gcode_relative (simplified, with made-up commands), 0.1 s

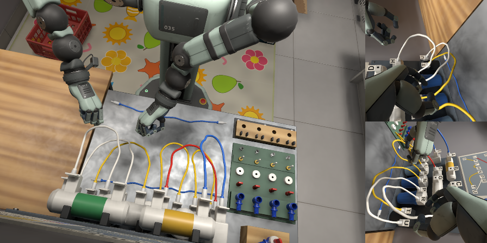R 495 -202 260, 47 -14 -87, 55 82 16, 10, tips 14 23 90, 14 56 91, 5 36 62, -8 34 55. L 477 -26 198, 45 23 -86, -53 84 -5, 10, tips 15 -23 91, 15 -55 92, 5 -36 62, -8 -34 55. Base. Camera 752 38 956, -41 3 -91, -16 98 10

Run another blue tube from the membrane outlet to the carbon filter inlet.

T1 G91 G1 X-7.5 Y-0.8 Z-13.3 A-0.8 B0.1 C-4.0 S10.3
T2 G91 G1 X-7.3 Y17.8 Z-5.7 A0.4 B-0.2 C4.1 S9.9
